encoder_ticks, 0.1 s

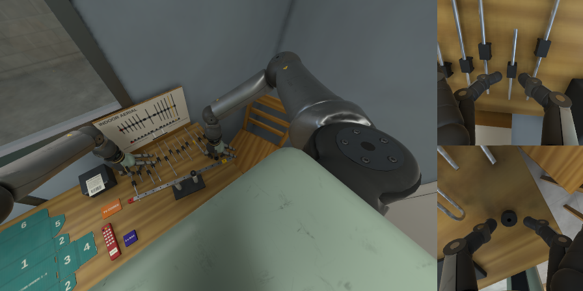R joints 83 43 -123 102 -57 -13 -92, 437 -268 31, -3 -4 -100, -51 -86 5, 39, tips 0 -29 145, 23 103 129, 0 27 147, -23 103 129. L joints 78 14 -112 58 -61 5 47, 612 126 43, -1 -6 -100, -1 100 -6, 23, tips 0 21 145, 23 -100 132, 0 -19 146, -23 -102 129. Torso joints 827. Base. Camera 113 -42 760, 43 -32 -84, -59 -81 0
2990,2539,647,3212,1404,1902,1000,39,0,-29,145,23,103,129,0,27,147,-23,103,129,2939,2212,775,2707,1356,2108,2581,23,0,21,145,23,-100,132,0,-19,146,-23,-102,129,827,0,0,2048

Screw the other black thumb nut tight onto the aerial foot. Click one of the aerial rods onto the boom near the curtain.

2978,2535,645,3200,1416,1897,993,38,0,-28,145,23,103,129,0,28,147,-23,103,129,2929,2206,772,2694,1364,2107,2576,23,0,20,145,23,-104,128,0,-20,146,-23,-102,129,827,0,0,2048
